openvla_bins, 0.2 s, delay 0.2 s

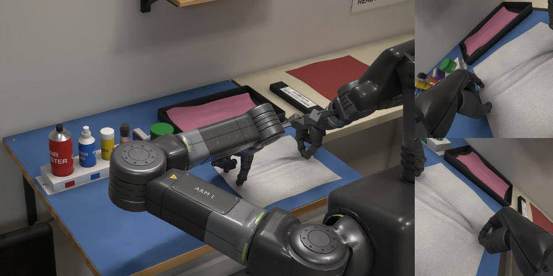R 237 38 1594, -7 85 52, -56 -47 69, 0, tips 15 43 122, 17 53 123, 7 44 65, -10 41 58, -22 41 52. L 63 86 1496, -4 84 53, 49 48 -72, 20, tips 15 -30 125, 15 -85 126, 6 -44 74, -10 -40 66, -21 -39 59. Base. Camera 880, 5 -85 -53

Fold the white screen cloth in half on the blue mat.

128 128 128 128 128 128 0 128 128 128 128 128 128 128 128 128 127 129 128 128 128 128 128 128 128 128 128 128 0 128 125 128 128 132 127 128 128 126 128 128 126 128 128 127 128 128 128
